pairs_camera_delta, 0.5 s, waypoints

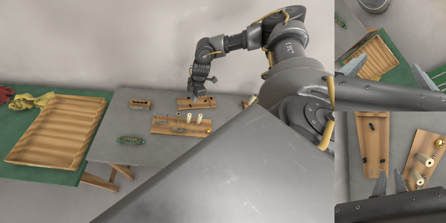R 148 -72 769, 0 58 82, 34 77 -54, 19. L -573 82 262, 0 57 82, -82 47 -33, 110. Head -35 55. Camera 705, 0 -57 -82

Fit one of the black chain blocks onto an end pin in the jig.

R: position x=+93 y=-19 z=+79 rotation rx=+0.5 ry=-5.1 rz=-7.0 | L: position x=+0 y=+0 z=+0 rotation rx=+0.0 ry=-0.1 rz=+0.0
